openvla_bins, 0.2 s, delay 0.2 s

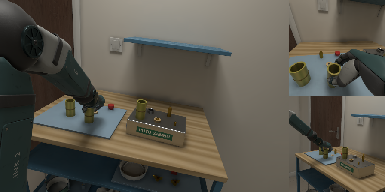R -253 61 787, -55 54 64, 64 -22 74, 37, tips 16 20 124, 24 72 125, 6 72 125. Camera 458, 12 -92 -37

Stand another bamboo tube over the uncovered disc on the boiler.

139 114 118 127 131 129 59 128 128 128 128 128 128 128 128 128
